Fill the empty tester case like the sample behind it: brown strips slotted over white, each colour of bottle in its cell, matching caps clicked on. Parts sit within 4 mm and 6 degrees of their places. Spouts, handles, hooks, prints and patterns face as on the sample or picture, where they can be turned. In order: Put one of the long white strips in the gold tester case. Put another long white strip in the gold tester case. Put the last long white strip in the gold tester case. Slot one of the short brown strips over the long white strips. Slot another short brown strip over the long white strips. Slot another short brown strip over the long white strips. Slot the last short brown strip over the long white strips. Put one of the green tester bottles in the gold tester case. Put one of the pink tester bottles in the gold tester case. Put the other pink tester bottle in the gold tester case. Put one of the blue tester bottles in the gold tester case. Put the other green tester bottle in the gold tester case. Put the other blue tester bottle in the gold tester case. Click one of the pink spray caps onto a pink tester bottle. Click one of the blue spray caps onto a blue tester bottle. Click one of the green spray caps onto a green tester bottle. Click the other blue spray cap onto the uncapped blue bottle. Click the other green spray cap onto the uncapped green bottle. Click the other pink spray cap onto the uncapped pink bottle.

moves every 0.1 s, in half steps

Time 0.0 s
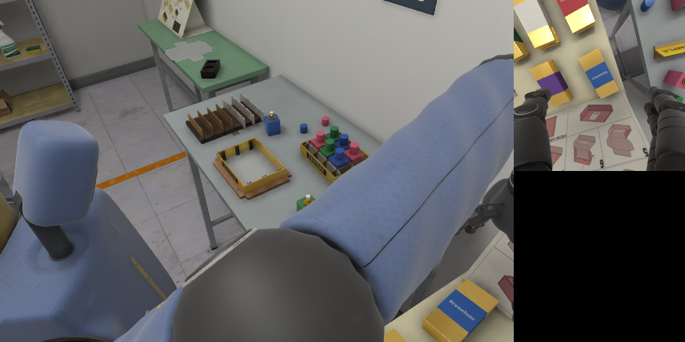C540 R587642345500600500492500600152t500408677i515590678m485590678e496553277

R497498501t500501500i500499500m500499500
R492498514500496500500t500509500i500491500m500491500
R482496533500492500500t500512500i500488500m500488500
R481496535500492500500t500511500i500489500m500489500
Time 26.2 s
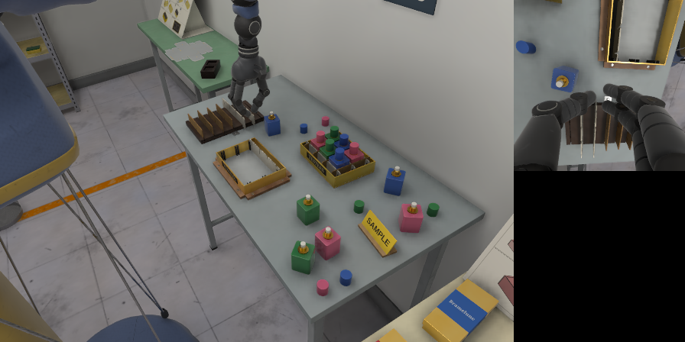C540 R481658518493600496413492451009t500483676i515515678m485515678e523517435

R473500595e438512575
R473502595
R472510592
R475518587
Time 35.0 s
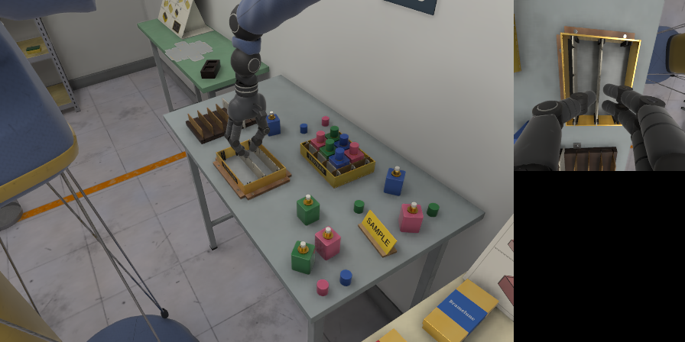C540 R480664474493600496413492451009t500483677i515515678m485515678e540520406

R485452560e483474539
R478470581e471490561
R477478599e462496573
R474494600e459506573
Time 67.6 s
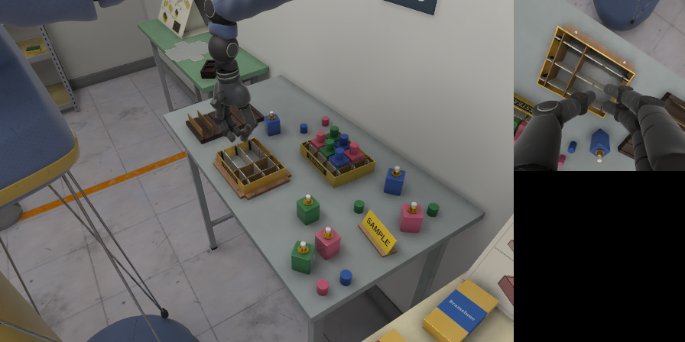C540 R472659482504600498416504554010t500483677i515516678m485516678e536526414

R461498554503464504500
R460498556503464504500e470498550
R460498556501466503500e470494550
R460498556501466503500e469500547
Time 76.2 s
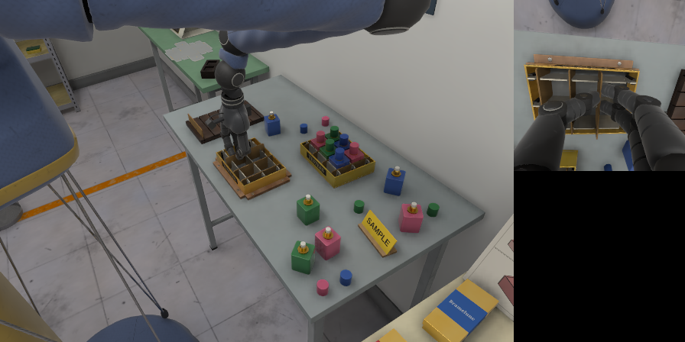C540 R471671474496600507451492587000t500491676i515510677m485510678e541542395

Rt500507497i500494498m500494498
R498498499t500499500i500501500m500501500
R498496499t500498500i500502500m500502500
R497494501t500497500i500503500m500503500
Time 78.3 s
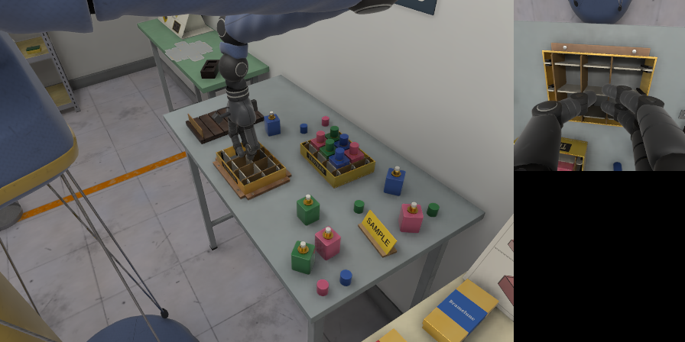C540 R479670474504600492451509587007t500484676i515514677m485514677e537538407

R495490502500494500500
R494466503502486501500t500498501m500506503
R486454513503478499500t500499500
R475454525502470501500t500500499i500499499m500498499e493466526
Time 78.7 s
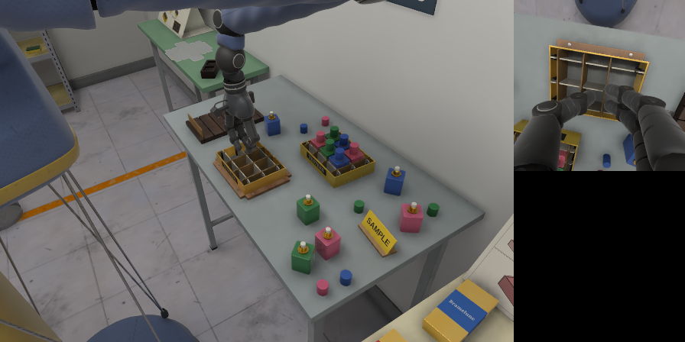C540 R477664476505600494440508580014t500482677i515518679m485520680e538534408

R464464532502466501500i500498499m500496498e488472534
R461476538503464502500e485480535
R459484541503464504500e482490536
R462488540501466503500
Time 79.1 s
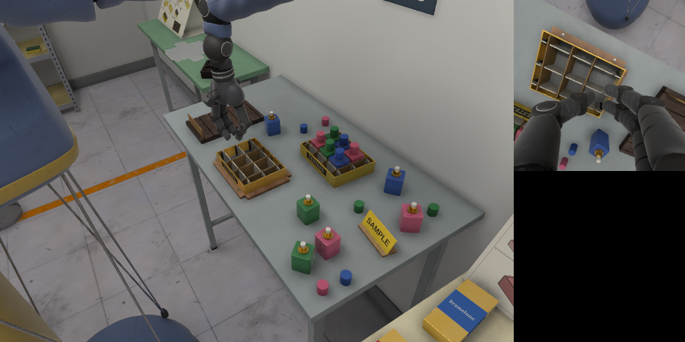C540 R469659484504600497421505561010t500483676i515516678m485516678e534529417

R459494541503466504500
R459496541503464504500
R459496541503464502500
R458496543503466502500
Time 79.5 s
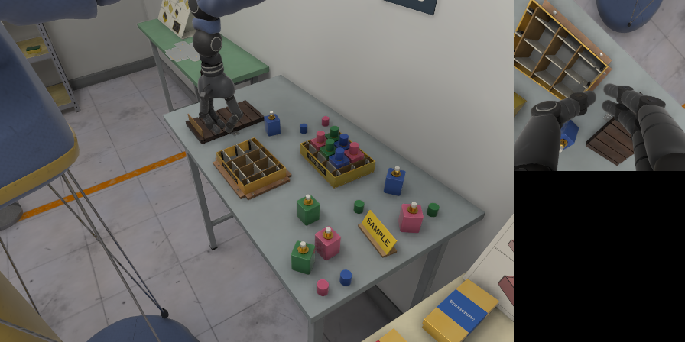C540 R460659494502600499407502537010t500483676i515516678m485516678e529529426

R458498543501466503500e473498540
R459498541501464503500e474494538
R461498542501466503500e472496537
R459498541501466503500e473496536
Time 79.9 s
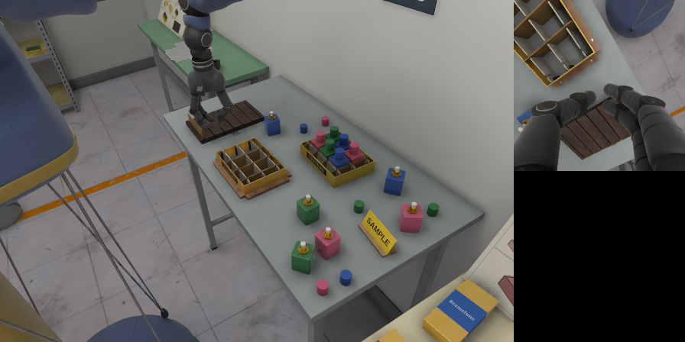C540 R452659504500600500401500511010t500483676i515516678m485516678e522527435

R459500541500464504500e470498538
R459500541500464504500e472498535
R459500541501466503500e469498535
R459506541501466503500e466500536
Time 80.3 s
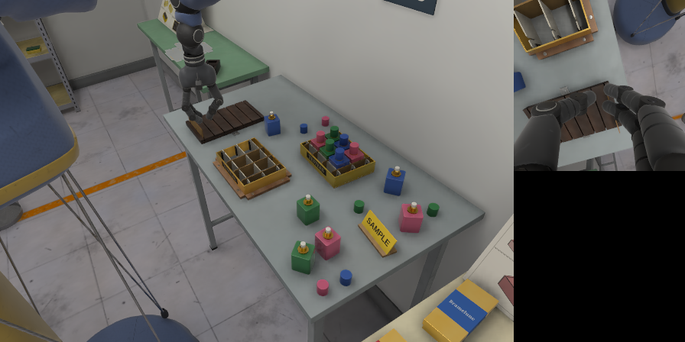C540 R443659513497600499401497483010t500483676i515516678m485516678e515526444

R460512539500466504500
R461516538500466504500
R465524533501466503500
R475534525501466503500
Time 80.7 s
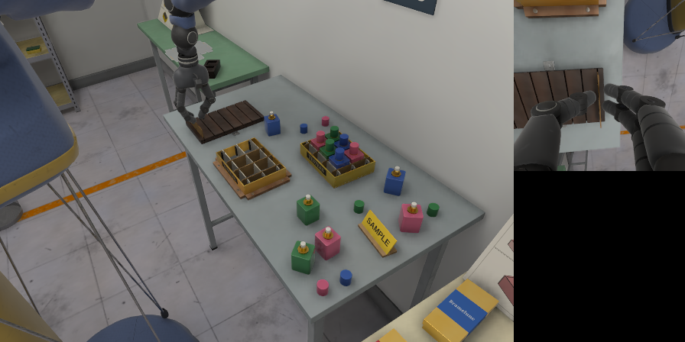C540 R435664521495600497410494458010t500483676i515516678m485516678e506528453

R485536515499476502500
R493532505500490500500
R497526501
R499522497
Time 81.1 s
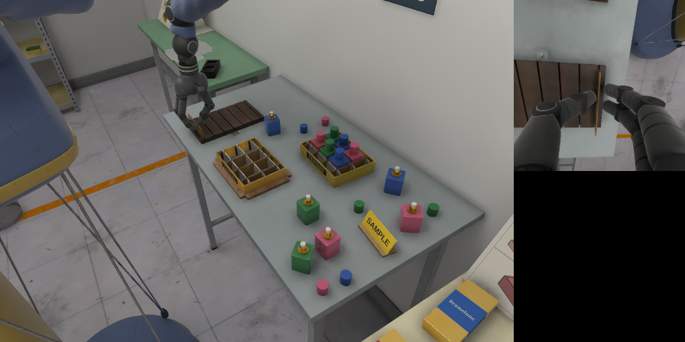C540 R434672522495600496413493451010t500483676i515516678m485516678e502532456

R498514499
hold
hold
Ri500498500m500498500
R498496499t500504501i500494500m500495500
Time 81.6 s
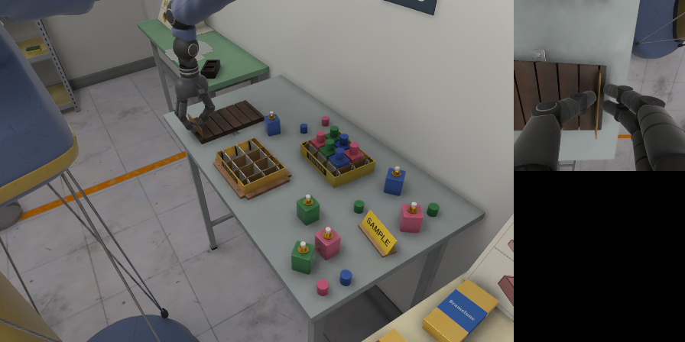C540 R434673522495600497413494451010t500483676i515515678m485515678e502534456

hold
Rt500504500i500494500m500495500
Rt500506500i500494500m500495500
Rt500501500i500499500m500499500
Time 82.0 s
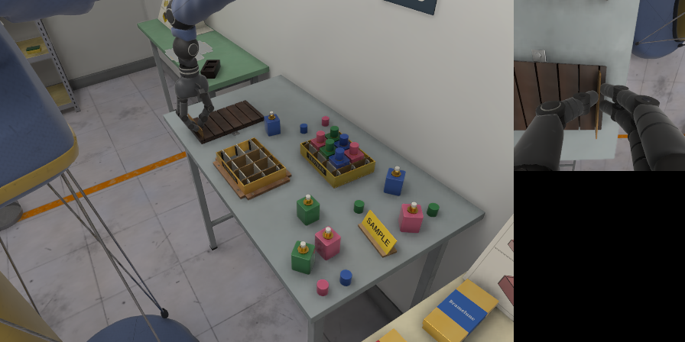C540 R434673522495600497413494451000t500488677i515509679m485510678e502534455

Rt500508497i500495497m500495498
Rt500514493i500489494m500490495
Rt500519490i500485493m500486493
hold
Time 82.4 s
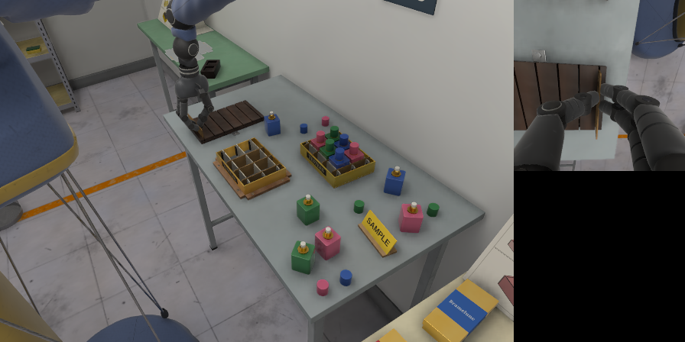C540 R434673522495600497413494451000t500490676i515509678m485509677e502534455

hold
R498478499500504500500e506484497
R498456499500510500500
R502448497500520500500
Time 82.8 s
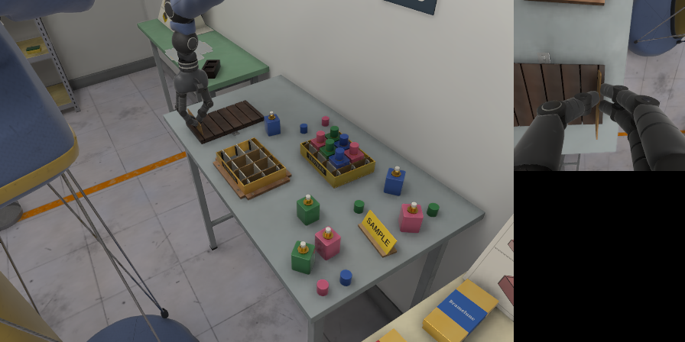C540 R435667522494600497410494456000t500490676i515509678m485509677e503530455

R505452491500532500500
R509454487500536500500
R515456481500536500500
R519462474497536501500
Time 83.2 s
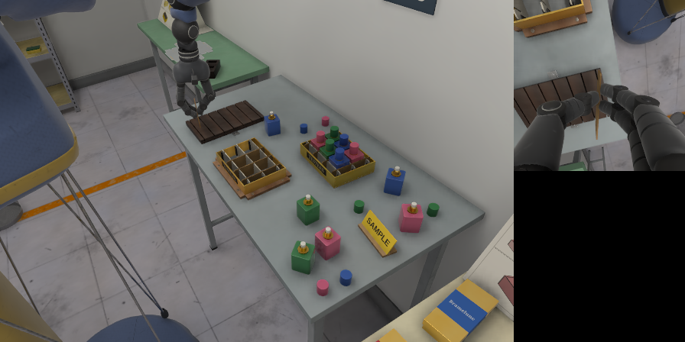C540 R438657518494600499402494482000t500490676i515509678m485509677e510528449

R521470470497536501500
R525478468500536500500e534498464
R527482464500536500500e537498459
R528488461498536499500e535506458
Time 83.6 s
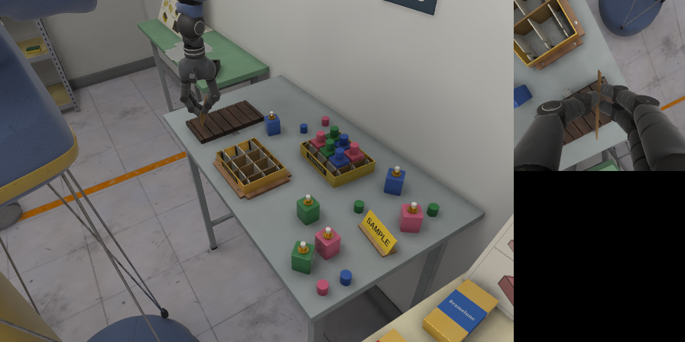C540 R444653511493600501401493510000t500490676i515509678m485509677e518526440

R528494461498536499500e533512457
R528496463500536500500e534508455
R529496464500538500500
R530498462497538501500
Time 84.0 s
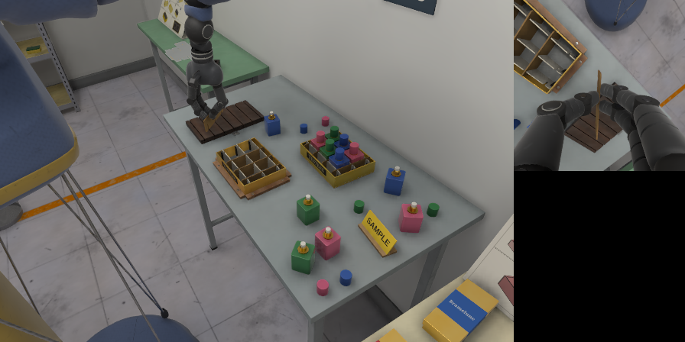C540 R451652502494600503408493538000t500490676i515509678m485509677e526528430

R528498461497536501500
R528502463500536500500
R528504463500536500500
R528506461498536499500
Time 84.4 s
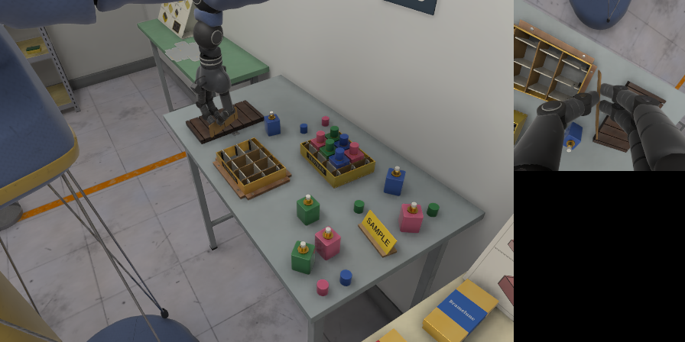C540 R458653494494600504422493563000t500490676i515509678m485509677e532531419

R528506463498536499500e521510457
R527512464500536500500e521514454
R523520467500536500500e520516456
R516528475500532500500e511526467
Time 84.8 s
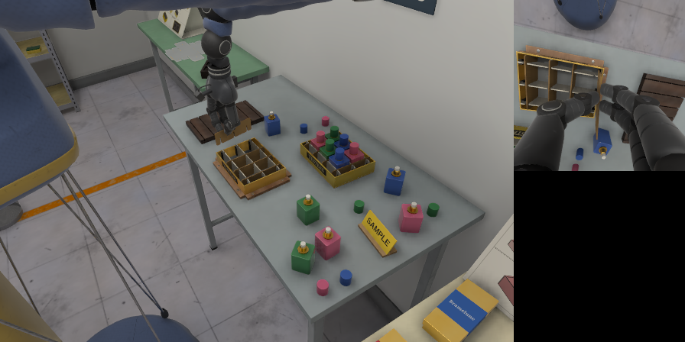C540 R464657486496600505443493582000t500490676i515509678m485509677e537534410

R510528485500528500500
R503516495500516500500
R498504499
hold
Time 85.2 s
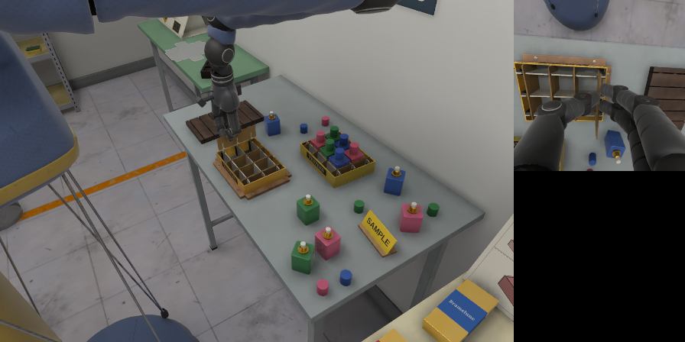C540 R465661485496600506451493587000t500490676i515509678m485509677e538538407

hold
hold
R498502499
R498506499500502500500
R498508499503502499500
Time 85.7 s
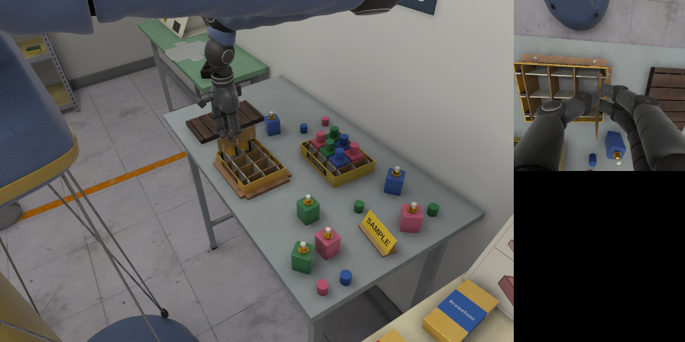C540 R465662485496600506451493587000t500490676i515509678m485509677e538538407

R498508499
R498510499
R497510501
R497508501
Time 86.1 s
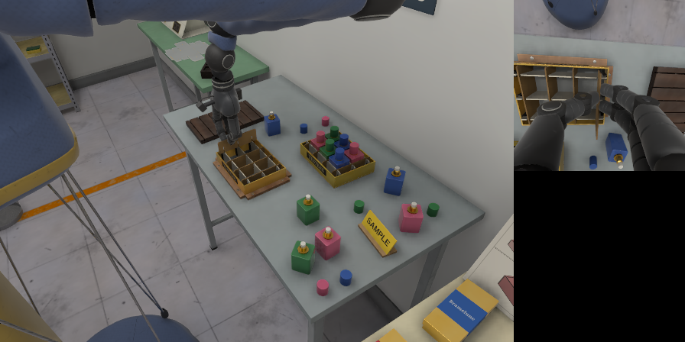C540 R465664485496600507451492587000t500490676i515509678m485509677e537540406

R497508501
R498508499
R497508498
R496510500
